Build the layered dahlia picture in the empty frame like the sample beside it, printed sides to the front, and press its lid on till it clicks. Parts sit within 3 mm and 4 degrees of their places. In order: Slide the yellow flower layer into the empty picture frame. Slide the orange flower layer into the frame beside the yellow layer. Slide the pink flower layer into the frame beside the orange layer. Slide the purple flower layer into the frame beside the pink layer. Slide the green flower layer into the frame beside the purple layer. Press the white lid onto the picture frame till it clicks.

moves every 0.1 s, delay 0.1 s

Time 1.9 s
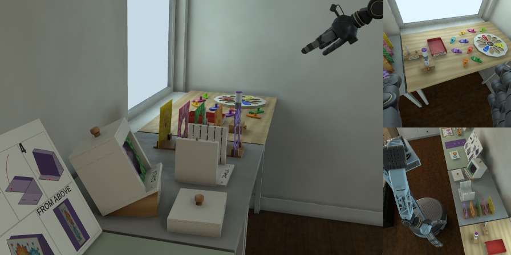C516 R625541695436560547557498582152t500408676i530590678m500590678r470590678e645389634

hold
Rt500498499i500503499m500503499r500503499
Rt500490494i500510495m500510495r500510495
Rt500480487i500520489m500520489r500520489
Rt500476482i500522486m500522486r500522486
Rt500479484i500520486m500520486r500520486
Rt500487489
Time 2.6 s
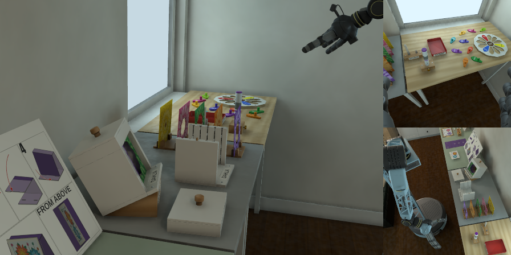C516 R625541695435560547557498582152t500390664i530610667m500610667r470610667e645389634

hold
hold
R498500499t500502501
R490502497500499500500t500506505i500496502m500496502r500496502
R479505494501498500500t500509508i500492504m500492504r500492504
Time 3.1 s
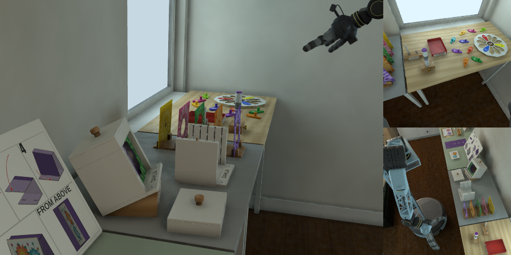C516 R624541695435560547557498582152t500382657i530618660m500618660r470618660e644389634

R466508490501497500500t500511510i500489507m500489507r500489507
R457510487501496500500t500512510i500489508m500489508r500489508
R453511486501495500500t500513509i500489508m500489508r500489508
R452511486501495500500t500513508i500489507m500489507r500489507
R452512486501495500500t500508505i500489507m500489507r500489507
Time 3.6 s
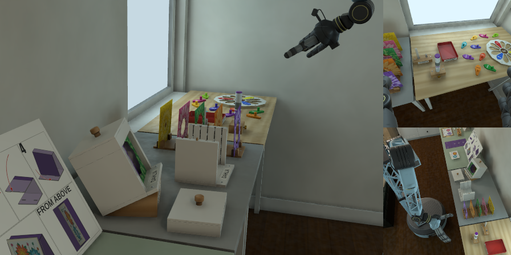C516 R603546688432559543551496586152t500396669i530604670m500604670r470604670e635392635

R452512485502495500500t500505503i500494503m500494503r500494503
R452511486502495500500t500504503i500496503m500496503r500496503
R452510486501495500500t500501500i500501500m500501500r500501500
R452511486501496500500t500505502i500498501m500498501r500498501
R452511486501496500500t500502501i500498501m500498501r500498501
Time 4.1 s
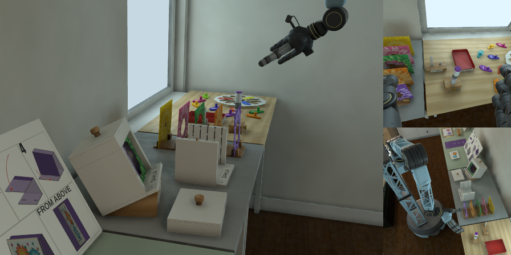C516 R577552680428559538543494590152t500403674i530597675m500597675r470597675e620397635

R451511486501495500500
R452511486502495500500t500508504i500494503m500494503r500494503
R452511486502495500500t500519506i500489504m500489504r500489504
R452511486501495500500t500499500i500499500m500499500r500499500
R452511485501495500500t500495497i500502499m500502499r500502499
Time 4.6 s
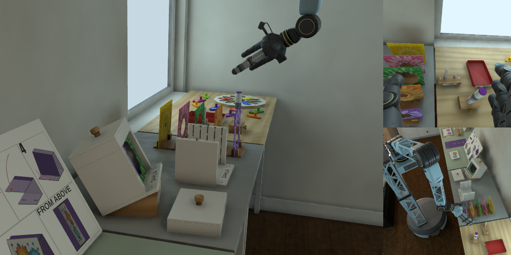C516 R550559672425557533534492594150t500415678i530588678m500588678r470588678e605403634

R453511486501496500500t500490496
R452511486501496500500e470514492
R452511486502495501500i500501500m500501500r500501500e470514491
R452511485502495500500
R452511485501496500500
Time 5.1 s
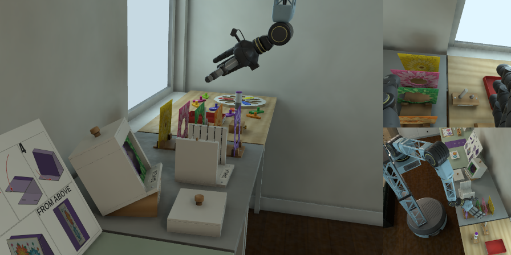C516 R523565664422556527526489596152t500406675i530592677m500592677r470592677e589411630

R452510486501496500500
R453511486502495500500
R452511486502495500500
R452511486501495500500
R456516488501496500500
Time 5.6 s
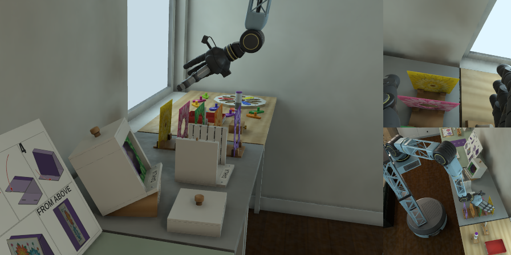C516 R499571657420556522518487598152t500405675i530593677m500593677r470593677e576419624

R462522491501497500500e477526489
R474524494e483528493
R487522498e491525498
R497512501
R500503501
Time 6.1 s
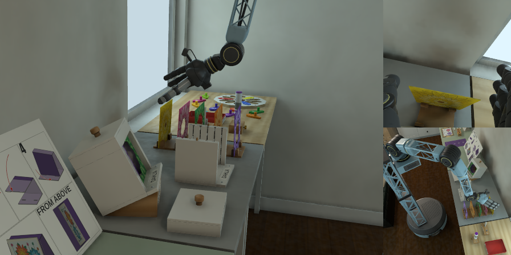C516 R482583652419556518513486598152t500405675i530593677m500593677r470593677e566433620

hold
hold
R498506500
R496513501501500501500
R496516500
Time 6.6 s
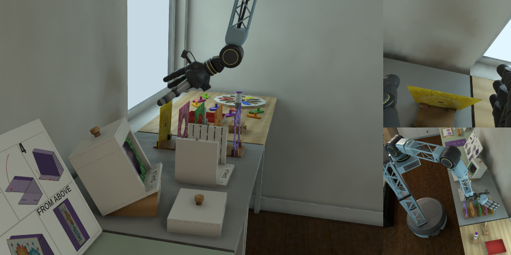C516 R481584652419556519513486598152t500405675i530593677m500593677r470593677e566435620

R497514500t500504501i500498501m500498501r500498501
R500513500t500508501i500495501m500495501r500495501
R500511500t500511501i500492501m500492501r500492501
R500508500t500510500i500490500m500490500r500490500
Rt500502500i500495500m500495500r500499500
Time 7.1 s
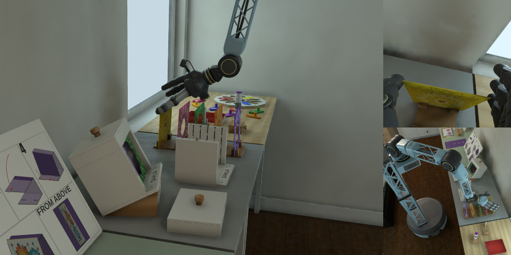C516 R480592652418555519513486598149t500414676i530586678m500586678r470588678e565443620

Rt500497501i500495500m500495500r500500501
Rt500502502i500499501m500499501r500495502
Rt500509503i500496501m500496501r500491502
R496499500499500497500t500516504i500494502m500494502r500488503
R494499501499500495500t500517504i500493502m500493502r500488503
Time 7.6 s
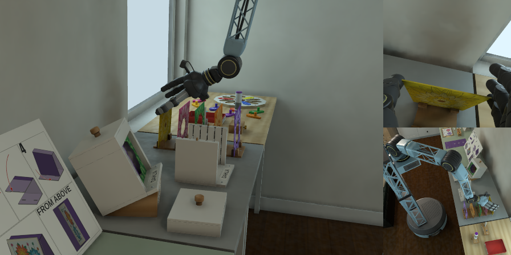C516 R480592653418555519513486598144t500413676i530580679m500581679r470586678e565444620

R495496501r500486503
R498492500r500484504
R500484500i500498500m500498500r500482505
R501476500i500498500m500498500
R501467498
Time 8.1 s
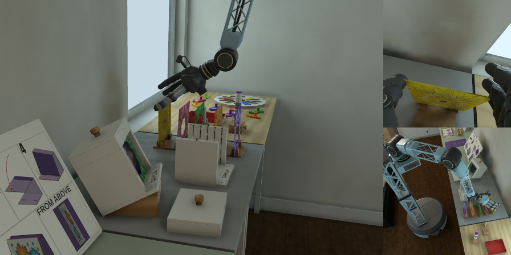C516 R478587653421558518512486598132t500418677i530573681m500573681r470589676e564439619

R501461496
R502456493t500512502r500480505e503456492
R504454489e503454489
R505456482
R507459476
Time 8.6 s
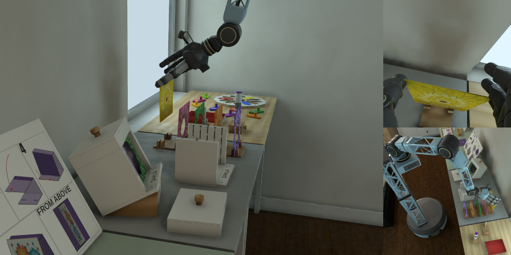C516 R480565649421558519513486598131t500418677i530572680m500572680r470589676e566417616

R509466469
R511473463
R512480458
R514486455
R514492453e489486480
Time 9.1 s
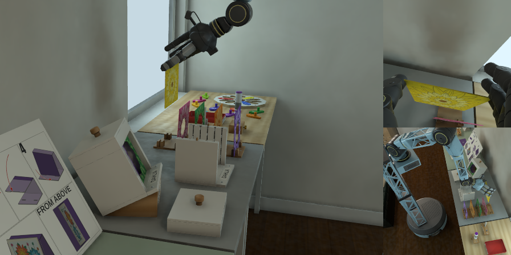C516 R486549630421558519513485598132t500417677i530572680m500572680r470589676e566397606

R514496452e487490480
R514498451e488493482
R515500451e487497483
R515503452e485501484
R514506454500499500500e484505485
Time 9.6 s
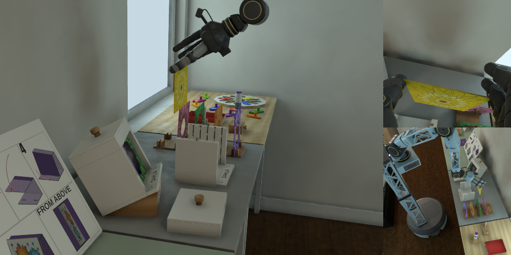C516 R494547606421558519513486598132t500417677i530572680m500572680r470589676e560391596

R512509460t500511503r500479506
R510512467
R508513475
R506513482
R503511489
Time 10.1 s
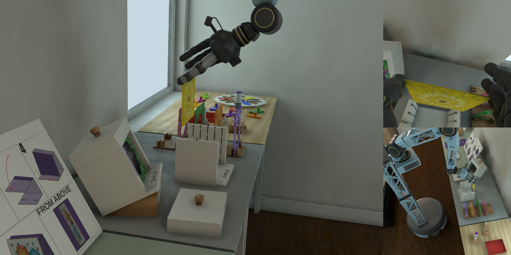C516 R501553585421558518512485598133t500416677i530572680m500572680r470588677e551397589

R501508496
hold
R500501500
hold
hold
